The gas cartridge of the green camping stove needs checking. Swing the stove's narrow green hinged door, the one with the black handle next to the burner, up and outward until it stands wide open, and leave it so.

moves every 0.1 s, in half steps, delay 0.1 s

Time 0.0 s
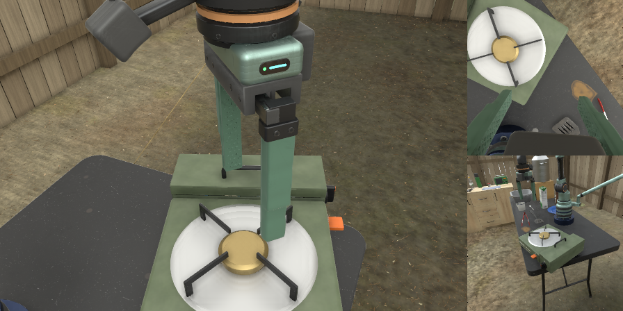C538 R501559312499600500535500406080

hold
R500504516500502500500
R501512540500508500500
R501520568500512500500
R502526589500514500460
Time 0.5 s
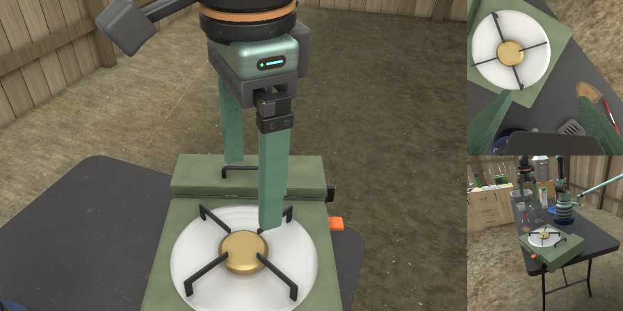C538 R501561318499600500531500405080

R501532601500514500460
R502534603500516498485
R502536603500516498500
R501540601500516500500
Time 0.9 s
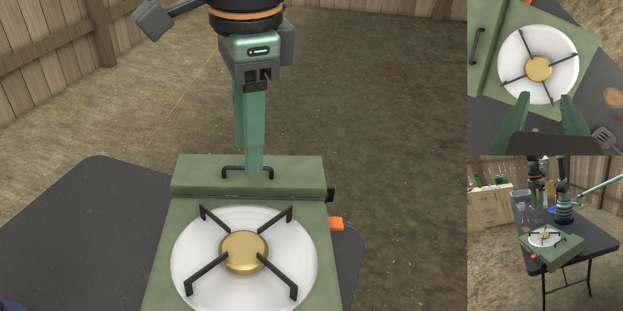C538 R501567338499600500521500402036

R503544600500516500500
R503548596502516498500
R502554593502516498500
R502560591500516500500
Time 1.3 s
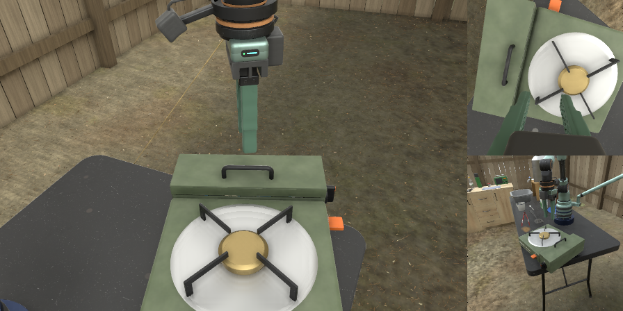C538 R501577359500600500509500400036

R502566578500516500500
R503572564502514498500
R502568542502514498500
R499556522502512500500
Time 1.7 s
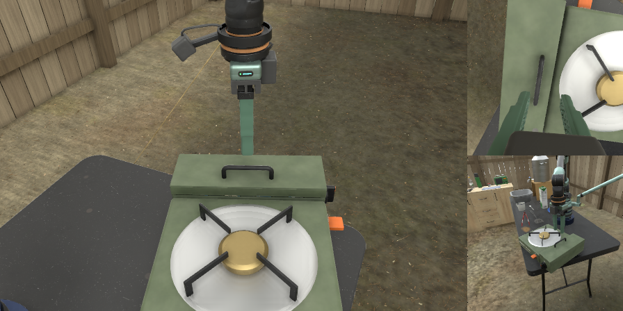C538 R501591374500600500498500400036

R499536510500508500500
R501516504
hold
hold
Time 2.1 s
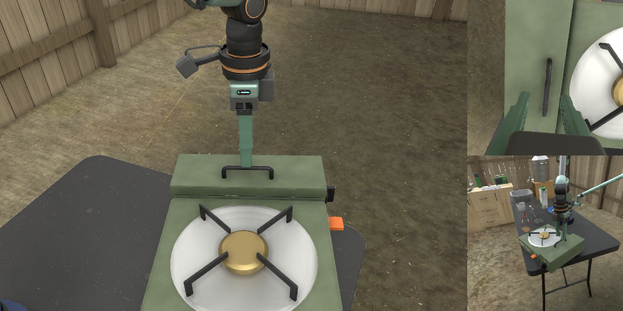C538 R501597376500600500493500400036

R500504498
R503522496
R505540495
R504542497
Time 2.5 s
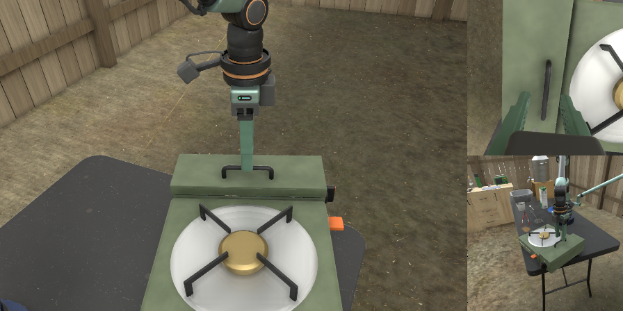C538 R502601376500600500494500400036

R500534498
R500518500
R500506500
hold
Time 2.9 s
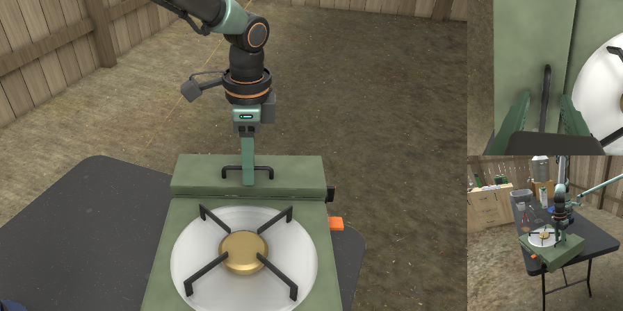C538 R502606375500600500494500400036

R500500500502502498464
hold
R500500500500500500500
hold
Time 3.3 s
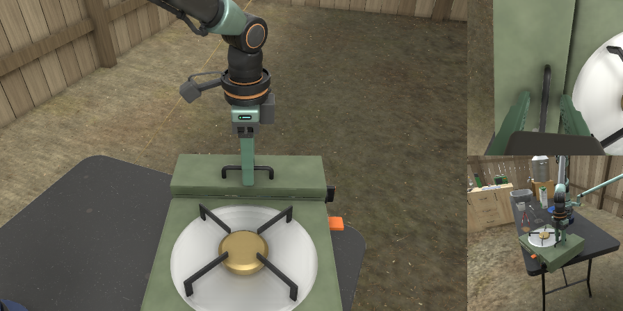C538 R502606375501600500493500400022

hold
hold
hold
hold
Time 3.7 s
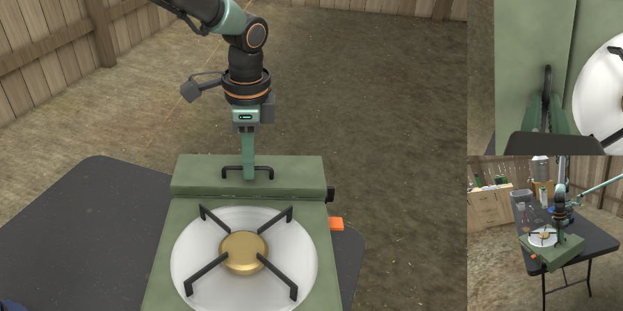C538 R502606376500600500493500400007

R501492504
R501486510
R502478518
R501474526
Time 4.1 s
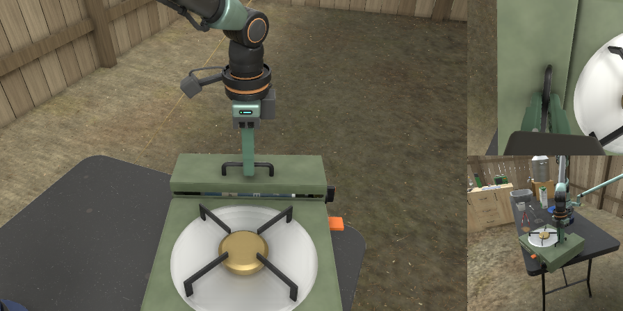C538 R502605377500600500493500400007

R503472536
R504474542
R504480548
R503486552
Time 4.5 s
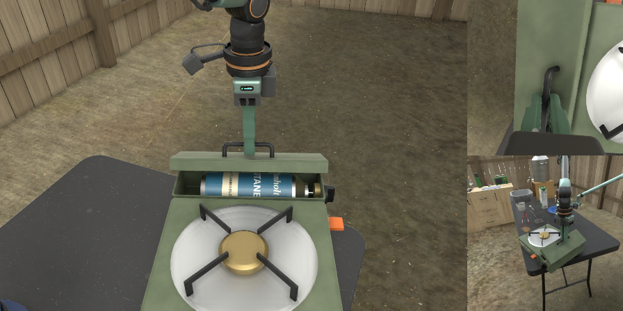C538 R503599384500600500493500400008

R503494552
R505500552
R504504546
R504506542502502498510
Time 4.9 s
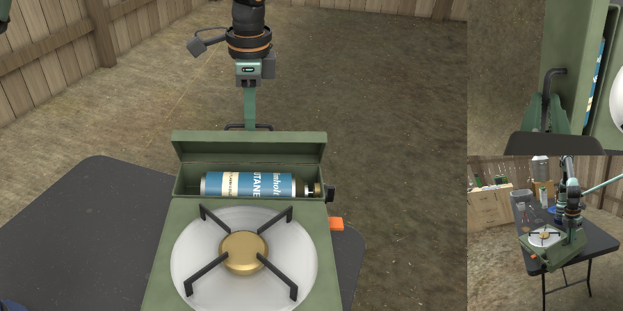C538 R503598395500600500494500400008

R503504538502502500508
R503500538
R503500536500500500500
R504500534
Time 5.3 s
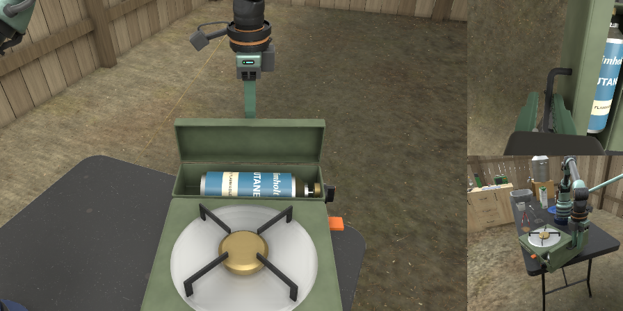C538 R504598403500600500493500400016

R504504528
R501508524
R501510520
R502510516
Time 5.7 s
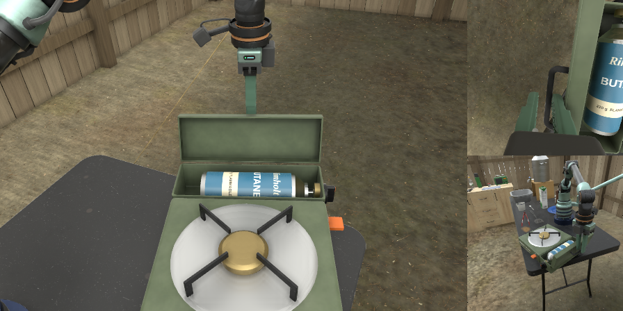C538 R504599409500600500493500400016

hold
R500502502
hold
hold
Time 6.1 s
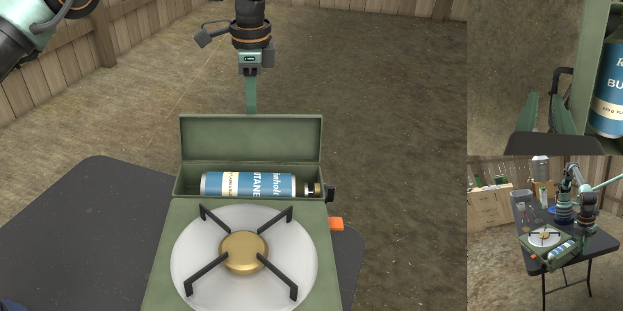C538 R504600410500600500493500400016

R500480502
R500456502
R500428498
R499412490
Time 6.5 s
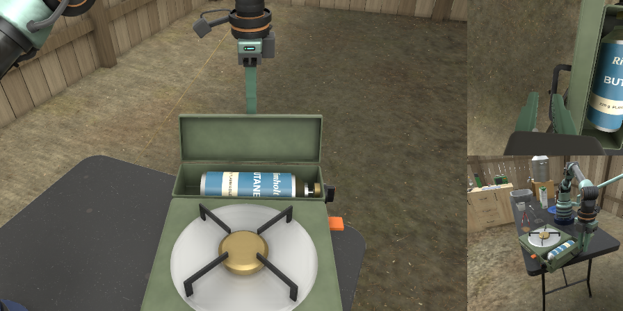C538 R504594410500600500493500400016

R499406478
R497410466500500500540
R497424460500500500540
R497448464500500500540
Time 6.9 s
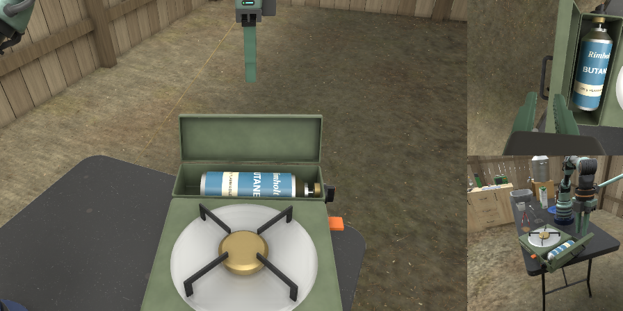C538 R504575405500600500493500400035

R499474478500500500529
hold
R500500498
hold
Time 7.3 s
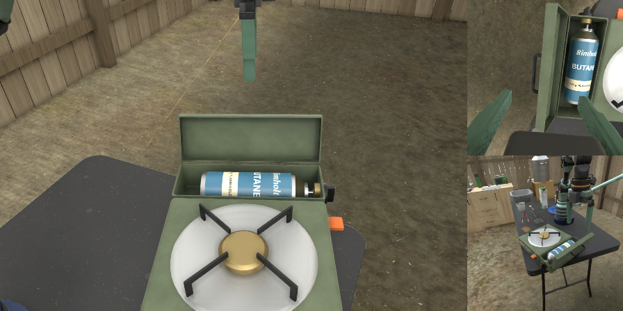C538 R504570401501600501493501400080

hold
hold
hold
hold
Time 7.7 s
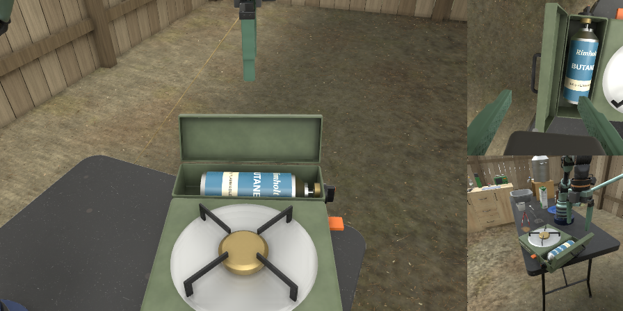C538 R504570401500600500493500400080

hold
hold
hold
hold
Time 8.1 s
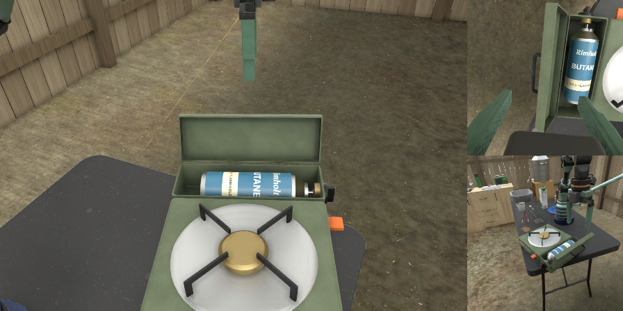C538 R504570401500600500493500400080

hold
hold
hold
hold
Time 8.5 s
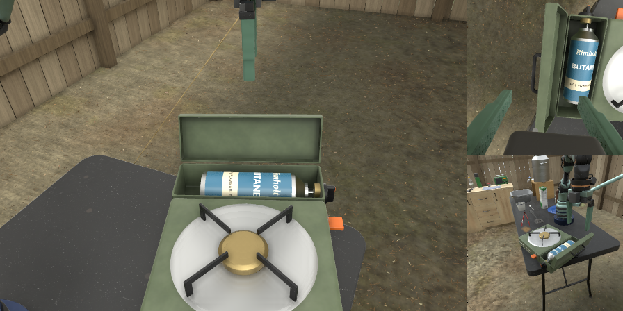C538 R504570401500600500493500400080

hold
hold
hold
hold
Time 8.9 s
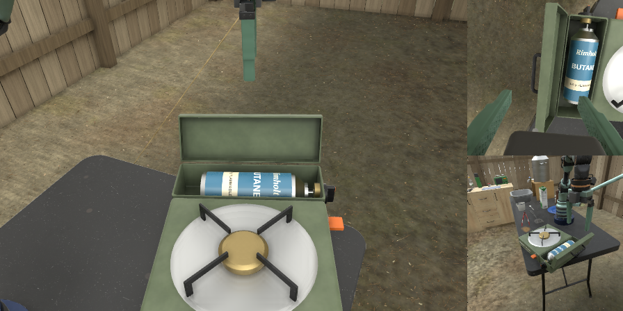C538 R504570401500600500493500400080

done
